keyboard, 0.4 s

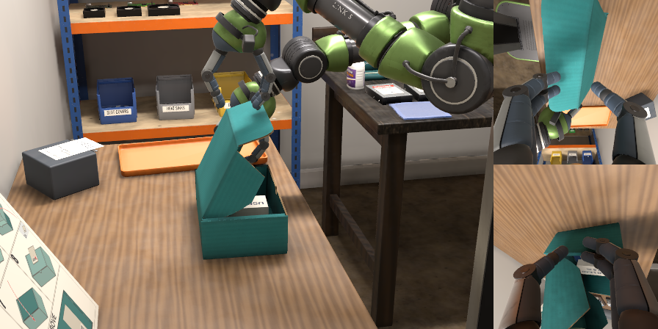R -29 510 1275, -31 90 -29, 95 28 -15, 20, tips 0 -20 145, 12 19 146, -12 15 145. L -20 354 1158, -3 100 0, -99 -3 -11, 46, tips 0 32 146, 12 -31 147, -12 -31 147. Base. Camera 596, -1 38 92, 100 2 0

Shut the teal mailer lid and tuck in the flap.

R> z3 middle 0 4 2 L> d15 f30 w1 k1 j4
